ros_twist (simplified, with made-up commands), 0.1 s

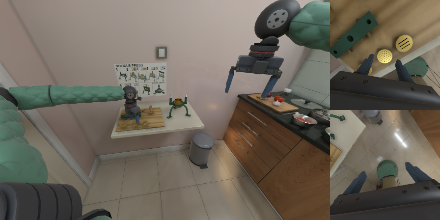R 616 -80 362, 0 0 -100, 0 -100 0, 110. L 613 485 45, 0 0 -100, -28 -96 0, 61. Camera 141 40 533, 76 34 -55, 41 -91 0

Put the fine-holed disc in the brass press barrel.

right_twist: {linear: {x: 0.000, y: 0.000, z: 0.000}, angular: {x: 0.00, y: 0.00, z: 0.00}}
right_gripper: {position: 0.110}
left_twist: {linear: {x: 0.000, y: 0.000, z: 0.000}, angular: {x: 0.00, y: 0.00, z: 0.00}}
left_gripper: {position: 0.061}
